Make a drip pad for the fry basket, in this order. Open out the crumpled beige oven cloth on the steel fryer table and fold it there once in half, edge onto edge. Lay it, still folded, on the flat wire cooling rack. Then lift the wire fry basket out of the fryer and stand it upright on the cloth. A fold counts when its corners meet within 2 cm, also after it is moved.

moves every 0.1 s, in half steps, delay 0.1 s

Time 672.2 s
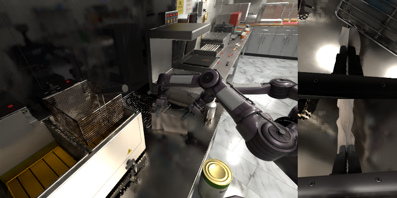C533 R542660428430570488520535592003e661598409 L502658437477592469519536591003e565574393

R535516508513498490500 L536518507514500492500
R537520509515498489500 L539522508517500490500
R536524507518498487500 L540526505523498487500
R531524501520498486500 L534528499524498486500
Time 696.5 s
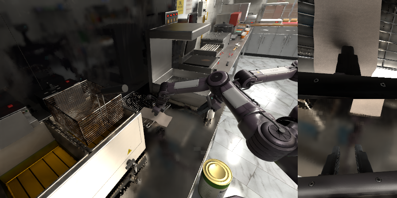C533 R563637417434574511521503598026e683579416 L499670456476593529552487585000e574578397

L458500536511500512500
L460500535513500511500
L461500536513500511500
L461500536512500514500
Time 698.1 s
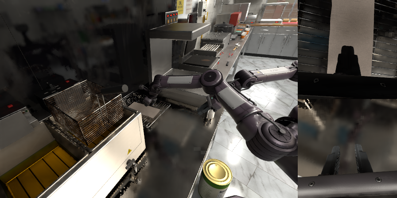C533 R563637418434574511521503598026e683579416 L484651463468588536553485584000e566573393

L529452446482500485500
L523468464488500491500
L514484480493500495500
hold
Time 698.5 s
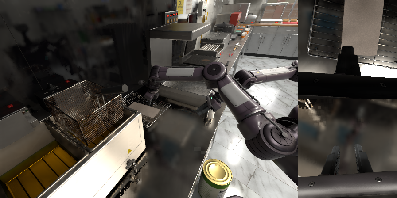C533 R563637417434575511521503598026e683579416 L489641452478594524551490585000e566564390

hold
L502498496
L502496496
R503492498 L503490498
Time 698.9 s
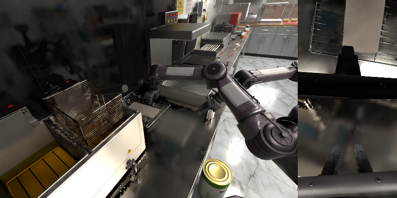C533 R563637418434575511521503598026e683579416 L489641451479595523551491586000e565564390

R503484498e498486501 L503484498e490492499
R503474498e498476501 L502474496e491480501
R503466498e498468501 L502466496e491472501
R503460498e497462499 L504460495e490468499
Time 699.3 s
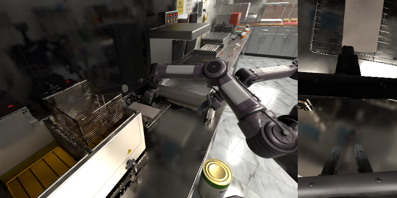C533 R563634418434574511521503598026e683575416 L489637452479595523551491586000e565560390

R502452499e497460499 L505450497e489464497
R502452496e497462499 L503450498e490466499
R502454496e497460499 L503454498e490466499
R502460499e497464499 L502462496e490470499
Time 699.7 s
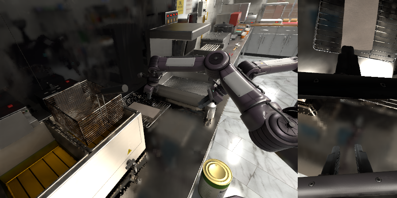C533 R563624418434575511521503598026e683566416 L489627452479595523551491586000e565551389

R502464499e498468501 L502464496e491472501
R503462498e498466501 L503462498e491470501
R503460498e498464501 L503460498e491468501
R503458498e498462501 L505456497e490466499
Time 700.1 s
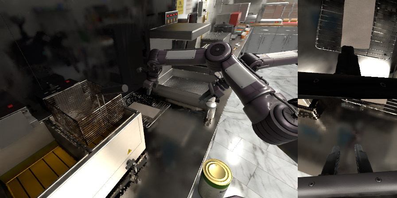C533 R563616418434575511521503598026e683558416 L489619452479595523551491586000e565543389

R502462496e497466499 L504462495e491470501
R502464496e498468501 L502464496e489472502
R503462498e498464501 L503460498e488468500
R502460499e497462499 L503458498e490466499
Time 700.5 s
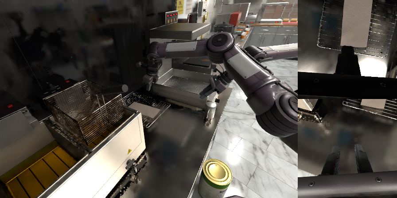C533 R563607417434575511521503598026e683550416 L489611451479595523551491586000e565535389

R503460498e497464499 L504460495e491468501
R503458498e498464501 L504458495e491468501
R503456498e498462501 L503456498e488466500
R503458498e497460499 L503456498e488466500
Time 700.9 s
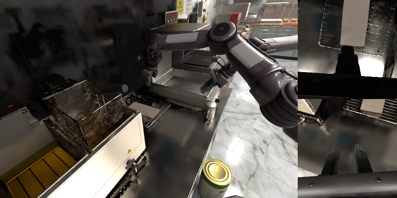C533 R563599418434575511521503598026e683541416 L489602451479595523551491586000e565526389

R502460496e497462499 L505460497e490468499
R502464496e497468499 L504464495e491472501
R503464498e498468501 L503464498e489472502
R503460498e498464501 L503458498e488468500
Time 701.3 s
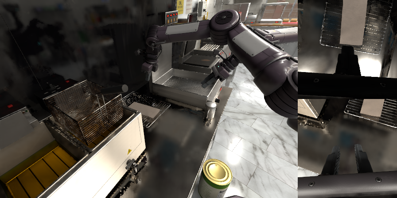C533 R563590418434575511521503598026e683532416 L489594451479595523551491586000e565518389

R503460498e497464499 L505458497e488468500
R503462498e497466499 L504462495e490470499
R503464498e497468499 L504464495e489472502
R503468498e497468502 L502468496e489474502
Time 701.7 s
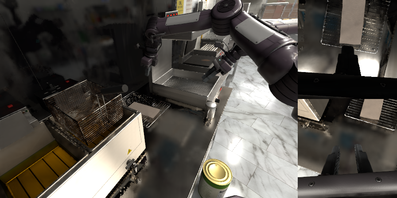C533 R563582418434575511521503598026e683524416 L489586452479595523551491586000e565509389

R502474499e497472502 L503474498e490478503
R502484496e497484502 L505484497e489488502
R502494496
R503498498
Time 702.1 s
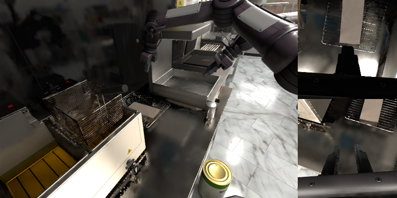C533 R563577418434574511521503598026e683518416 L489580452479595523551491586000e565503390

hold
hold
hold
L505492488
L505486476500502500524
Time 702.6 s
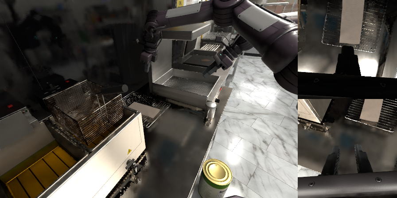C533 R563577418434575511521503598026e683518416 L489580452479595523551491586000e565503390

L508476461
L510468446497502499536
L512458429497502499500
L512452417497504499540
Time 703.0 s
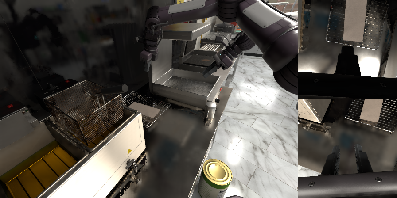C533 R563577418434575511521503598026e683518416 L490576444479595522552491585000e570499389

L512448410497504499537
L512448405497504499535
L512446405496504498500
L512446405496504498500e510460473
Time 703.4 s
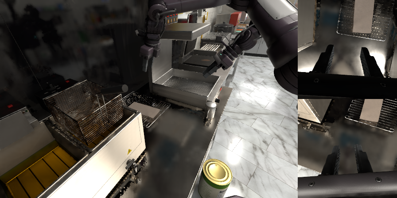C533 R563577418434575511521503598026e683518416 L492565425480596522554492584054e577491386

L506448406496504498500e503450461
L499450406496504498500e494450457
L486452409496504498500e480460461
L474456411494502497500e468462456
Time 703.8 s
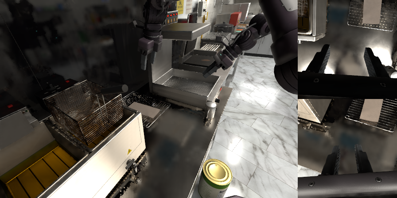C533 R563577418434575511521503598026e683518416 L493554405482596520557493582060e580481378

L460460415491500496500e453470455
L450462418492500498500e443478457
L446462418492500498500e439478447
L444462419493500495500e435482443
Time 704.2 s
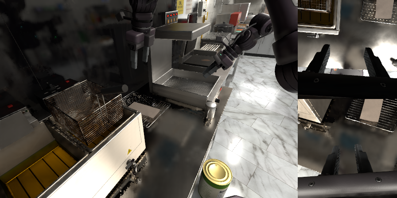C533 R563577418434575511521503598026e683518416 L484546387485598516558496582060e571474369

L444466419494500497500e432492447
L445470421492500498500
L451476427
L456484435497500499500
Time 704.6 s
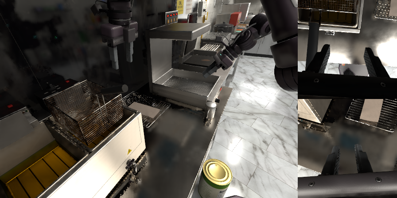C533 R563577418434575511521503598026e683518416 L471538369488599510558499582060e557471356

L467490447497500499500
L476496458
L484498472
L492498482
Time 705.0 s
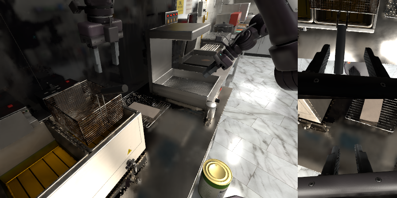C533 R563577418434575511521503598026e683518416 L462537358489599508558500582060e549472348

L498498489
hold
hold
hold
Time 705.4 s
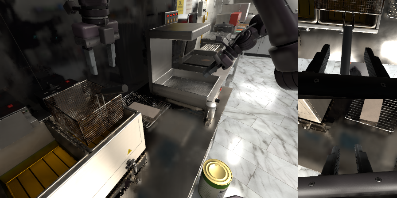C533 R563577418434575511521503598026e684518416 L461537356489599508558500582060e547472347

hold
hold
L504498500
hold
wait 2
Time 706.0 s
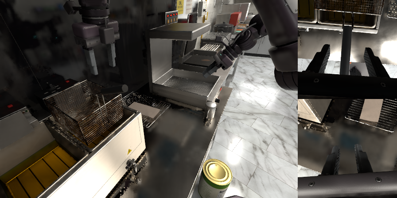C533 R563577418434575511521503598026e683518416 L461537356489599508558500582060e547472347

R517498493 L503508498
R534498487 L502520499
R558498480 L500536500
R577498474 L498548501
